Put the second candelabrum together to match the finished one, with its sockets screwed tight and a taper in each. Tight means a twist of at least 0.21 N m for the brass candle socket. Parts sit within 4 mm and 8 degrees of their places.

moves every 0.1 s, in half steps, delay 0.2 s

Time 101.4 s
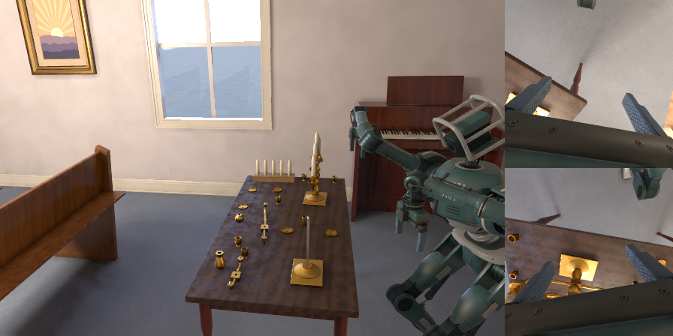C520 R632662740500600500522500403110e627622666 L628676543500600500523501403110e686634497

hold
R518492510503506500500 L493500498500500503500
R551482526507518499500 L483498497501500510500
R611462543511538495500 L468496492501498521500
R680440551519562490500e517470564 L446492488499498534500
R736424525521582485500e524466571 L424480479496500548500
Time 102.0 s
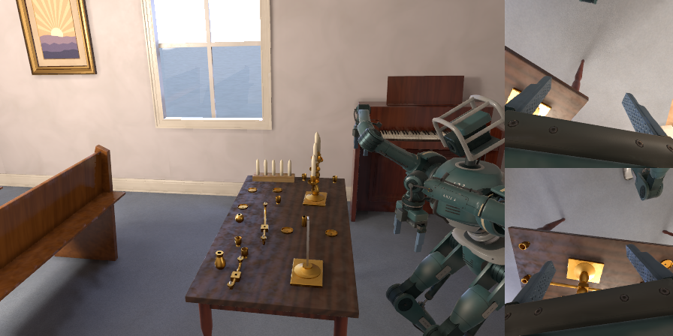C520 R645658745502600505508505400110e627621670 L624676542491600501523503403110e687635496

R769416476522596476500e530468577 L404462473495502561500
R757418409515606469500e522484568 L392438469492508575500
R717422348508608465500e516498560 L386410466487512587500
R649430306501608463500e499518548 L397384469483518592500
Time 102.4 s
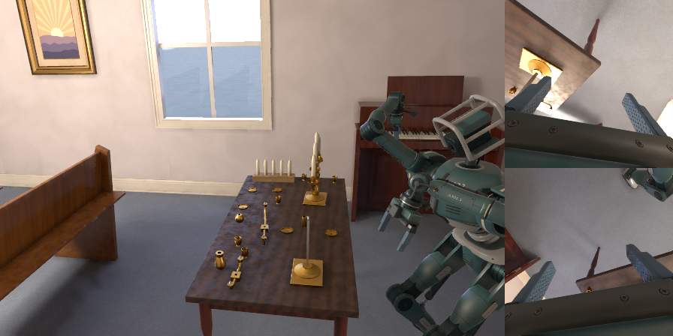C520 R705638735529595508437525426110e633614686 L601665536443582497517509402110e690636494

R580442283498608466500e485536542 L418366476476524593500
R506458288498606466500e471562545 L446354491469528589500
R444476307499602467500e462588548 L474352505463532586500
R394500344501598466500e460620556 L500358523456534581500
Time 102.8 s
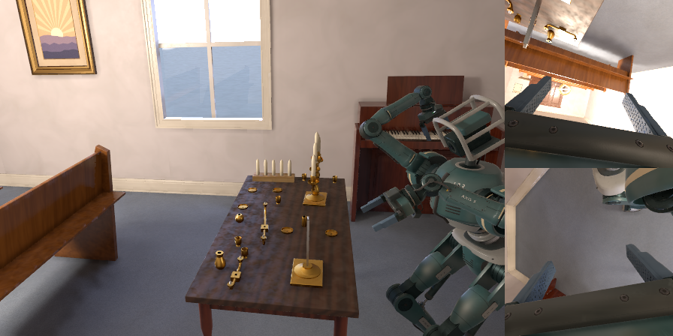C520 R719627695545587482411542482110e631620695 L587640532407536500499497400110e697640490

R390518401502576473500 L528374537451536576500
R436516459502540487500 L531410534461528555500
L518462516483514525500
L506490503
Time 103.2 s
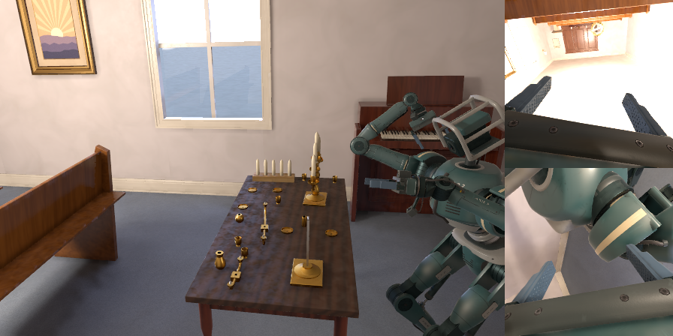C520 R700629672545579459424558528110e626641705 L590614538403488520486462409110e702645488

R497500500 L500500500499500501500
hold
L500500500
R499488496499504496500 L503500494500500503500
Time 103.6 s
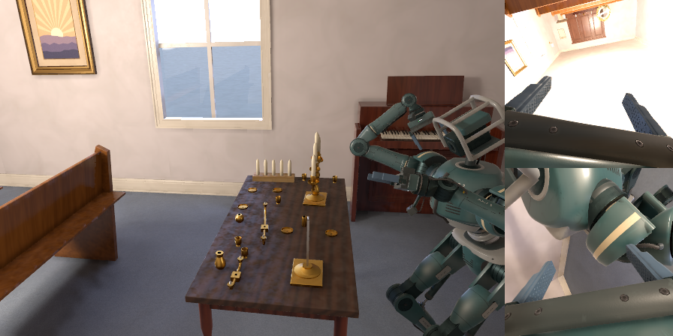C520 R699629672544579458424558529110e626641705 L590613538404485522486459410110e703645488

R496472490499512487500 L509502486497498506500
R485442479499524476500 L519504471490496510500
R469410466498538466500 L532504455484496515500
R443388455494554456500 L547508451476498521500
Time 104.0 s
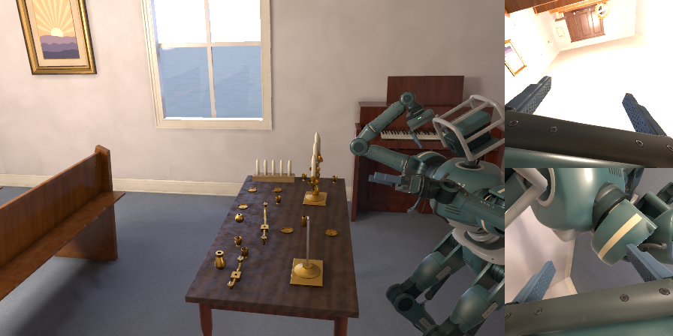C520 R698622670548574453433565535110e627640707 L592613535404482521489455411110e706648486

R410380451489568449500e526490539 L560510456466500525500
R378390460485576450500e528500543 L567516471456502526500
R353414475482578459500e530506546 L569524491449504525500
R344446498484576469500e530514546 L566530511445508520500
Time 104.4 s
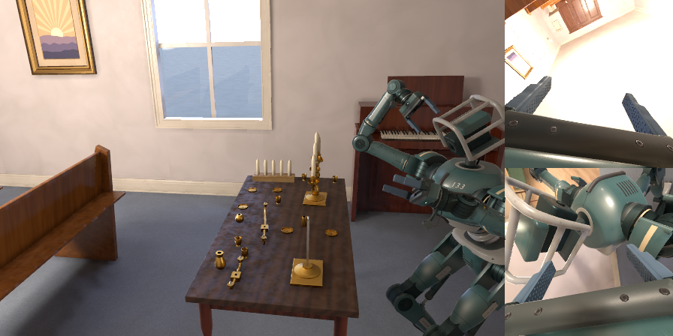C520 R674595660539551423489586550110e633638715 L607616525409470528501430429110e721656484

R348476519488570479500 L559536524443512516500
R352504534492564489500 L555546531439516512500
R352532551500562497500 L553566538432518505500
R358560566510560504500 L553582540425520500500
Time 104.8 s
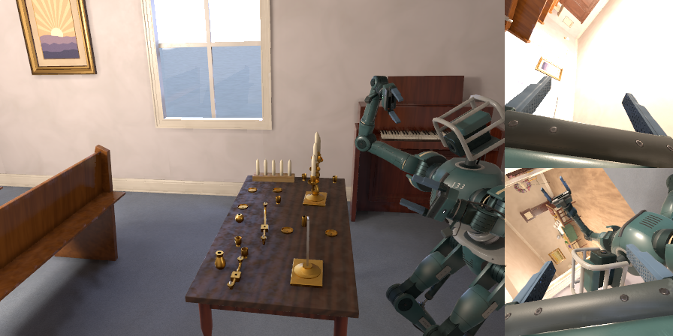C520 R641591665501540409525589539110e639642725 L620626531416478549505406467110e734660485

R371588577520554512500 L550596538421522496500
R391612583531542517500 L546606525420522492500
R415632582545530521500 L544616508417522486500
R441650577556518521500 L543620484413520479500
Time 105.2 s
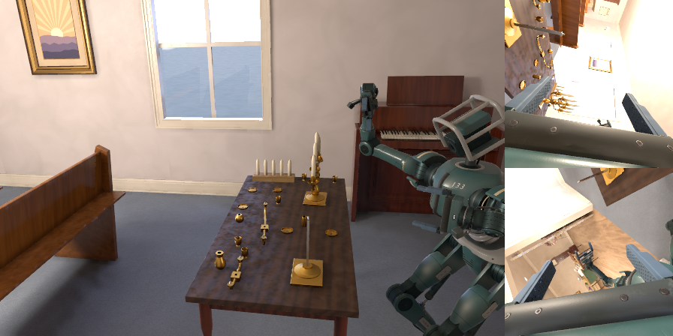C520 R617608680469551420532585541110e650653737 L630644537423511563501402519110e741662487

R466662569566502522500 L540616458410516473500
R491668559576486521500 L539604434410512470500
R516666546583468520500e631476532 L540584409409506466500
R535654530582456515500e610474516 L537558395414498466500
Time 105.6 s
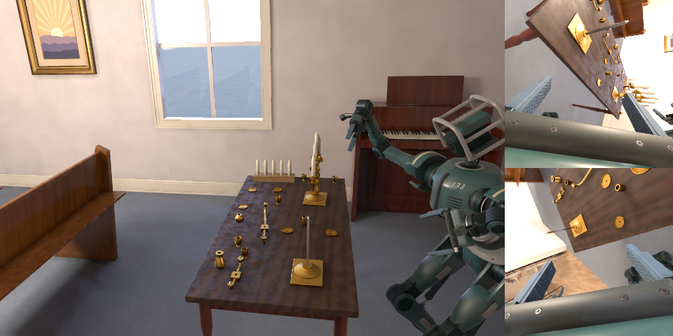C520 R609643695455576453521560577110e675657748 L639669529438563546492436576110e741661487

R544630516572450511500e576480504 L531528397427492471500
R544598508559454507500 L525508414441492476500
R533560502540466503500 L518498444461494482500
R520534500523480500500 L510494468479494490500
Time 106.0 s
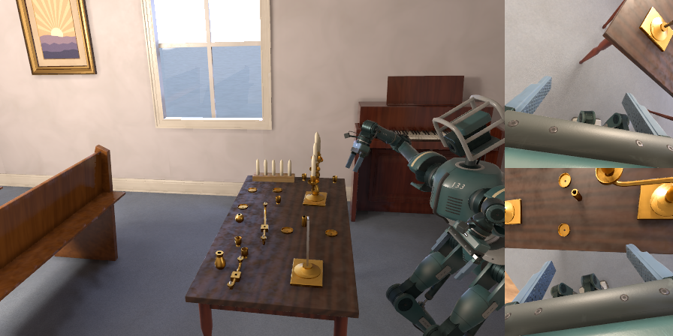C520 R618673699458590487483507598110e694652750 L647677506456590497479493598110e736659486

R508514500508492500500 L503496486492496497500
L500498497497500500500
hold
hold
